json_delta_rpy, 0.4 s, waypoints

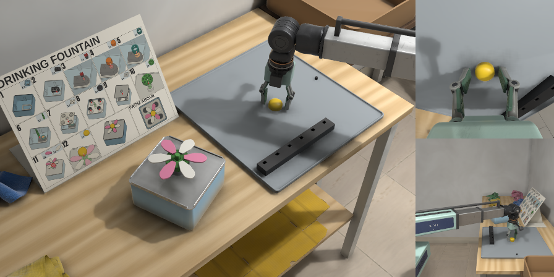R 408 -645 27, 0 0 -100, -50 87 0, 56. Base. Camera 1320 125 1109, -45 -52 -72, -76 65 0

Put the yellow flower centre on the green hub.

{"arm": {"position": {"x": 0.2, "y": -0.2, "z": -1.0}, "rotation": {"roll": 0.4, "pitch": 0.2, "yaw": 0.1}, "grip": 0.19}, "base": {"forward": 0.4, "left": 0.0, "turn_left": 0.0}}
